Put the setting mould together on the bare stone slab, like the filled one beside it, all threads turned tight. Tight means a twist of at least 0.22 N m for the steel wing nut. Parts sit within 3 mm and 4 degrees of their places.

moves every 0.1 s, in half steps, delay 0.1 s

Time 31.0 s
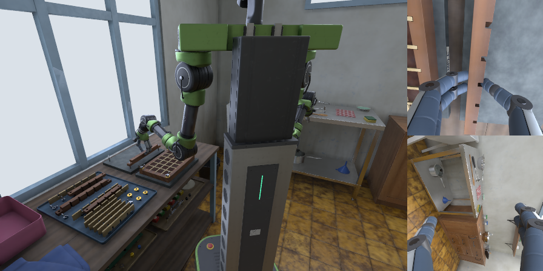C523 R681602591560528575518404522126t500425646i512574647m488574647e607621499 L401660555502600499411503546018t500518645i512483646m488482646e475619486

L501530498
L503524499
L501516498t500491497i500508497m500508497
L501508498t500497499i500503499m500503499
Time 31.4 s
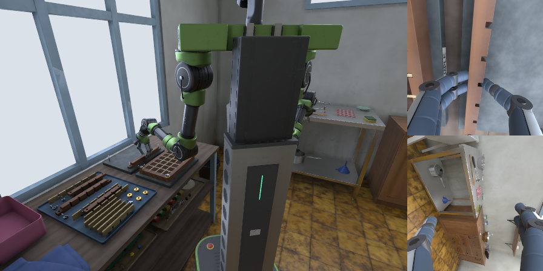C523 R681602591560528575518404522126t500425646i512574647m488574647e607621499 L401665555501600498411502546019t500518645i512483646m488482646e475620486

Lt500501500i500499500m500499500
Lt500502500i500498500m500498500
Lt500503500i500497500m500497500
Lt500504500i500496500m500496500
hold
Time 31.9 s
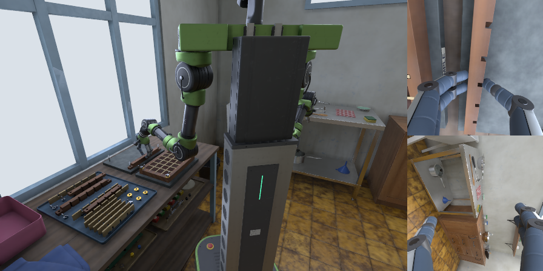C523 R681602591560528575518404522126t500425646i512574647m488574647e607621499 L401665555501600498411502546024t500521646i512480646m488480646e476620486

Lt500503500
hold
Li500499500
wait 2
L498486495500492500500
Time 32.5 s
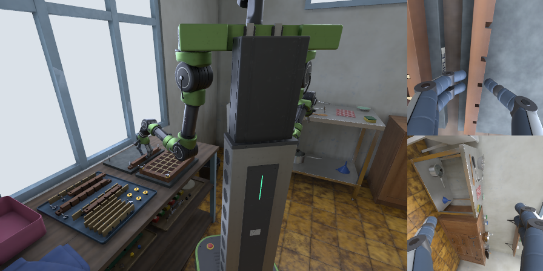C523 R681602591560528575518404522126t500425646i512574647m488574647e607621499 L401665555501600498411502546030t500524646i512477647m488477647e476620486

L495470488500480500500t500501500m500499500
L486448475500454500500
L478434463502428501500
L470442447507398504500
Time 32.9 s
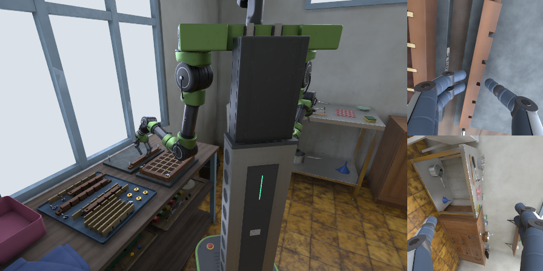C523 R681602591560528575518404522126t500425646i512574647m488574647e607621499 L399659552502600499403502526032t500525646i512477647m488476647e474619487

L466460439514380507500
L467480441519384512500
L470490447522402513500
L476498455522416513500
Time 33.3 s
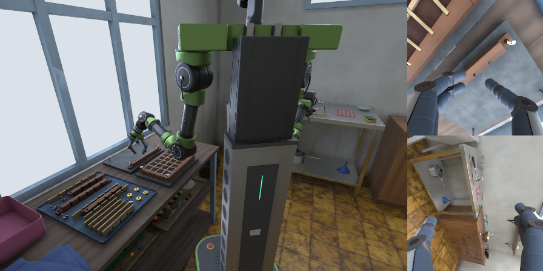C523 R681602591560528575518404522126t500425646i512574647m488574647e607621499 L394654543495600508407498463032t500525646i512477647m488476647e474619486

L478500458523424511500
L479500461524426510500
L479500461527428509500
L479500461528428507500
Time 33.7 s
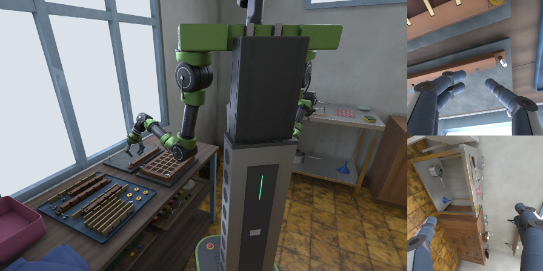C523 R681602591560528575518404522126t500425646i512574647m488574647e607621499 L390654536483597518432501427032t500525646i512477647m488476647e475620484

L479500461529428505500
L479500461530428506500
L481500462531430504500
L482500460533430505500
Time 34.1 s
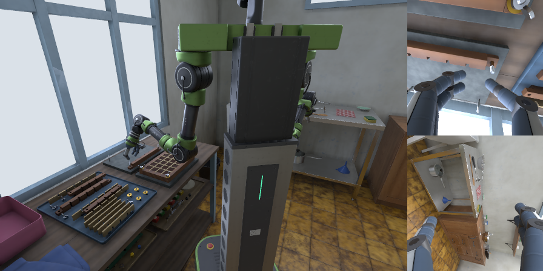C523 R681602591560528575518404522126t500425646i512574647m488574647e607621499 L386654530471592525466514407032t500525646i512477647m488476647e475620482

L480498459536428504500
L474500449546412502500
L466500439555392501500
L461500430564378496500
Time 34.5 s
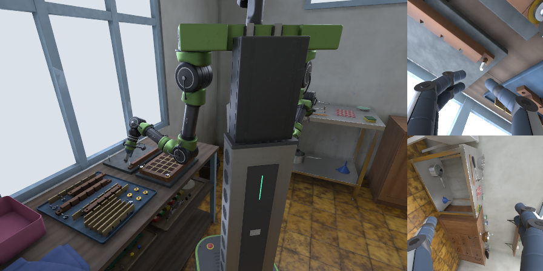C523 R681602591560528575518404522126t500425646i512574647m488574647e607621499 L382654523456585529512538408032t500525646i512477647m488476647e476621479

L458500426567372491500
L457500425567372486500
L457500425566374483500
L457498425564374478500
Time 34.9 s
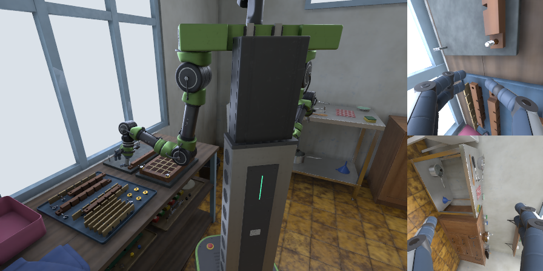C523 R681602591560528575518404522126t500425646i512574647m488574647e607621499 L374654511441578522567562459032t500525646i512477647m488476647e474620477

L456498427565374472500
L456498427564374469500
L457498430562376468500
L463498439552392472500
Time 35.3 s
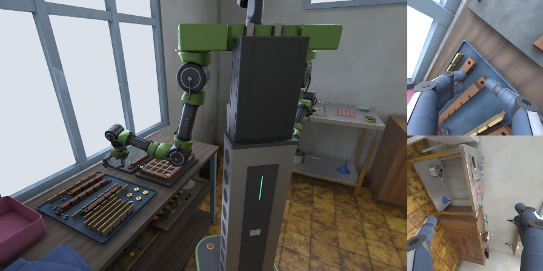C523 R681602591560528575517404522126t500425646i512574647m488574647e607621499 L367654498443582508578551537032t500525646i512477647m488476647e468619475

L471498450540410473500
L476496459533424474500
L476498462530430475500
L476496462528432476500
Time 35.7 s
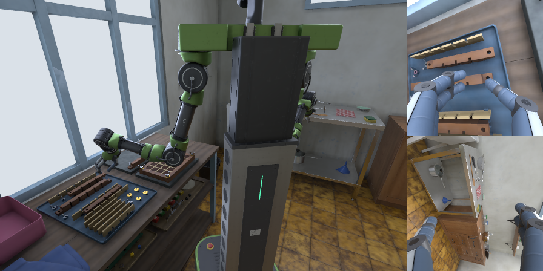C523 R681602591560528575517404522126t500425646i512574647m488574647e607621499 L362653491454589501555528579032t500525646i512477647m488476647e462618472

L476498462525432477500
L476498462523430476500
L476498462522430477500
L476498462522430477500
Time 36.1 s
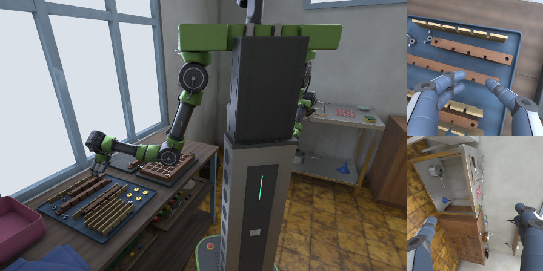C523 R680602591560528575517404522126t500425646i512574647m488574647e607621499 L358654484467594498521510597032t500525646i512477647m488476647e458616470

L476498462520428478500
R502500496 L478500463518428478500
L476500462517428479500
L478504463515428478500
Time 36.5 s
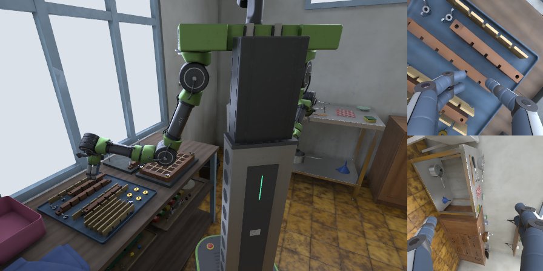C523 R681602591560528575517404522126t500425646i512574647m488574647e607621499 L355654478481598498481499598032t500525646i512477647m488476647e454615469

L478510463511428478500
L477514464509428478500
L476518463508428479500
L475528461508420484500
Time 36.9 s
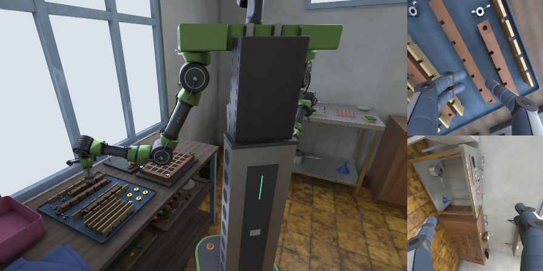C523 R681602591560528575517404522126t500425646i512574647m488574647e607621499 L351656472495600499442498582032t500525646i512477647m488476647e449613467

L475538456505416489500
L480538463503430495500
L486528473501450498500
hold
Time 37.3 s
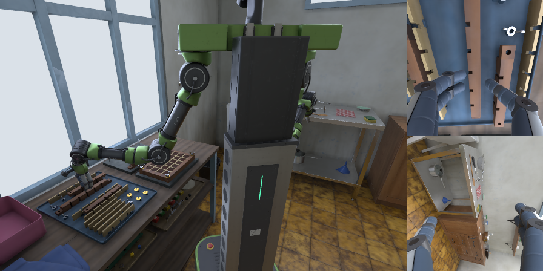C523 R680602591560528575517404522126t500425646i512574647m488574647e607621499 L347662466500600500414500552032t500525646i512477647m488476647e448612467

hold
hold
L503500499
hold
hold
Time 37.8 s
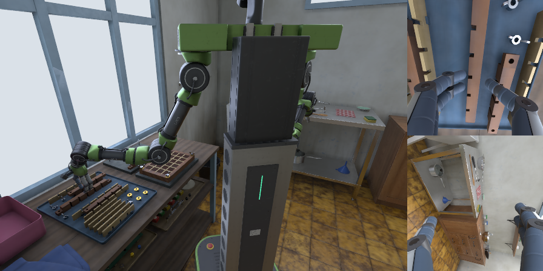C523 R680602591560528575517404522126t500425646i512574647m488574647e607621499 L347663466500600500412500548032t500525646i512477647m488476647e448612467

L501504498
L503512499500498500500
L503520499
L503526499
L503528499
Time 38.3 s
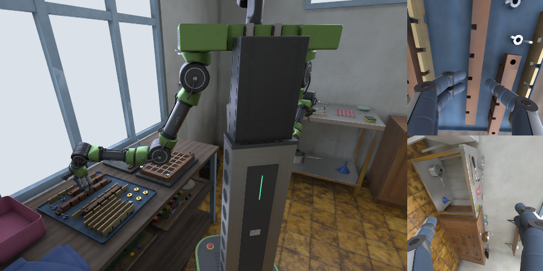C523 R680602591560528575517404522126t500425646i512574647m488574647e607621499 L347665466500600500412500547032t500525646i512477647m488476647e448612467

L501526498
L501520498
L501514498
hold
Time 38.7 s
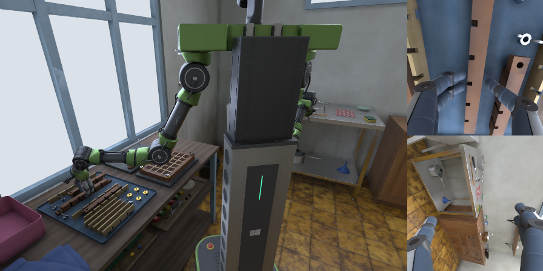C523 R680602591560528575517404522126t500425646i512574647m488574647e607621499 L347670466500600500412500547032t500525646i512477647m488476647e448612467

hold
hold
Lt500495500i500504500m500504500
Li500505500m500505500
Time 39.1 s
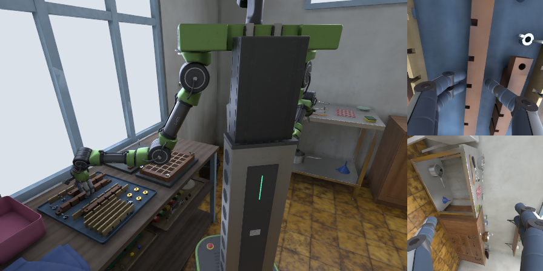C523 R680602591560528575517404522126t500425646i512574647m488574647e607621499 L347670466500600500412500547031t500525646i512477647m488476647e448612467

Lt500495500m500505500
Lt500495500i500505500m500505500
Lt500495500i500505500m500505500
Lt500499500i500501500m500502500
Lt500495498i500503499m500503499
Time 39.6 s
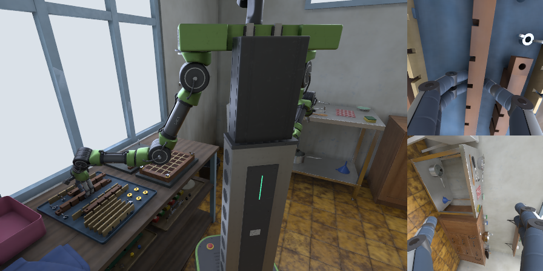C523 R680602591560528575517404522126t500425646i512574647m488574647e607621499 L347670466500600500412500547021t500519646i512482647m488482647e448612467

Lt500490496i500507497m500507497
Lt500486494i500510496m500510496
L501494498
L501488498t500487495i500510496m500510496
L501484498
L501482498
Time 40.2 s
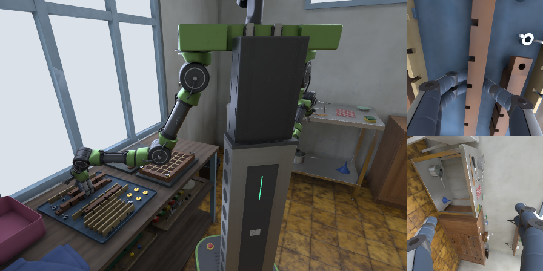C523 R680602591560528575517404522126t500425646i512574647m488574647e607621499 L347670466500600500412500547019t500518645i512482646m488482646e448612467

hold
L503490499
hold
hold
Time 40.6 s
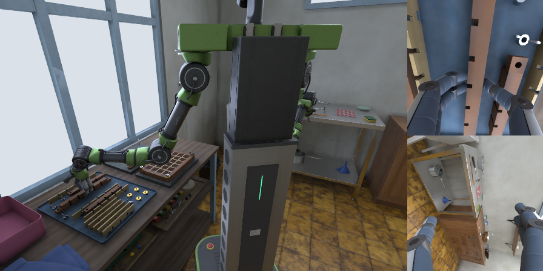C523 R680602591560528575517404522126t500425646i512574647m488574647e607621499 L347668466500600500412500547019t500518645i512482646m488482646e449612467

hold
L505486503500508500500
L513470511499520502500
L528440525496546512500
